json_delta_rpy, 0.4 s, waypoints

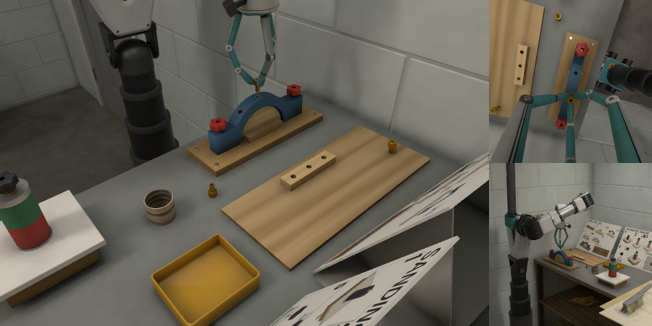R 420 144 148, -1 0 -100, -99 12 1, 12, tips 0 -11 198, 11 6 198, -12 7 199. Camera 1062 -261 517, -69 39 -62, 52 85 -4

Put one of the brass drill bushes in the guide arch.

{"arm": {"position": {"x": -0.3, "y": 0.8, "z": -16.1}, "rotation": {"roll": 0.1, "pitch": -0.1, "yaw": -0.4}, "grip": 0.00, "thumb": {"thumb_x": 0.0, "thumb_y": 13.7, "thumb_z": -5.0}, "index": {"index_x": -17.8, "index_y": -9.4, "index_z": -8.0}, "middle": {"middle_x": 19.2, "middle_y": -11.3, "middle_z": -8.6}}}
